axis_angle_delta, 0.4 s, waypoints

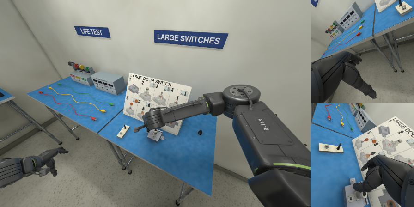R 510 -38 83, 3 3 -100, 99 16 3, 25, tips 13 14 105, 12 66 105, 5 37 63, -8 34 55, -18 33 50. L 416 386 36, 0 0 -100, -100 0 0, 81, tips 13 10 103, 18 -89 104, 3 -90 105, -11 -90 102, -24 -88 86. Base. Head -10 40. Camera 150 -27 565, 75 -13 -65, -17 -99 -1

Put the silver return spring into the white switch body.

right position: 2.0 10.6 0.0; rotation: -0.09 0.06 0.99 14.1; gripper: 1.9; thumb: 0.0 0.3 0.0; index: 0.0 -0.6 0.0; middle: 0.0 0.0 0.0; ring: 0.0 0.1 -0.1; little: 0.0 0.0 0.0
left position: 0.0 0.0 0.0; rotation: -0.98 0.15 0.11 0.1
base: 0.0 0.0 0.0
head: -0.1 0.0
